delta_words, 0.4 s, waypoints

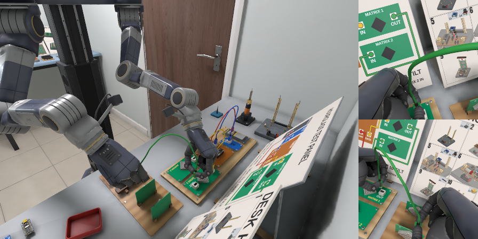R -99 390 345, 27 92 29, 73 0 -69, 0, tips 18 36 106, 19 54 108, 7 45 63, -10 42 56, -22 42 51. L 52 428 379, -22 91 -36, -77 6 63, 0, tips 18 -35 106, 19 -54 108, 6 -45 63, -10 -41 57, -22 -41 51. Base. Camera 491, 1 53 85, 100 -1 0

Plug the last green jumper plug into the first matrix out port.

R near 1 tipaway 0t503520487i505482487m500500500r500500500l500500500 L down 7 near 7 tipaway 0 open 1t503480488i504518487m500500500r500499499l501501500 B500500500
